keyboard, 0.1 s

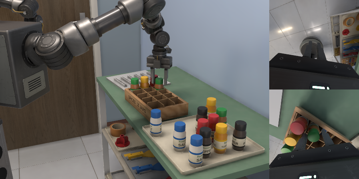R 107 493 1360, 0 100 0, 93 0 -36, 50. L -526 444 1590, 0 100 0, 99 0 -16, 16. Base. Camera 1375, -1 36 93, 100 2 0

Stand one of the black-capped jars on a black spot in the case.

-
